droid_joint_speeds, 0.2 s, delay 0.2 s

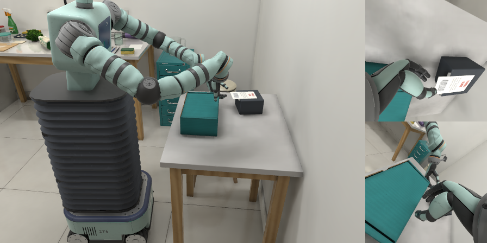R joints 59 35 -36 74 110 -91 -22, 563 -107 889, 0 0 -100, 12 99 0, 34, tips 12 16 104, 17 62 105, 3 62 105. L joints 53 38 -58 82 60 -42 -147, 627 79 823, 80 -58 -13, 17 1 99, 28, tips 13 -19 104, 18 -60 105, 3 -59 105. Torso joints 241. Base. Camera 445 -1207 1420, -2 86 -51, 100 1 -1

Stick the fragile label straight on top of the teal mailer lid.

[0.00, 0.00, 0.00, 0.00, 0.00, 0.00, 0.00, 0.59, 0.000, 0.000, 0.000, 0.000, 0.000, 0.000, 0.000, 0.000, 0.000, 0.21, -0.21, -0.08, -0.42, 0.23, 0.05, -0.21, 0.78, 0.000, -0.013, 0.000, 0.000, 0.012, 0.000, 0.000, 0.017, 0.000, 0.000, 0.000, 0.000, 0.00]
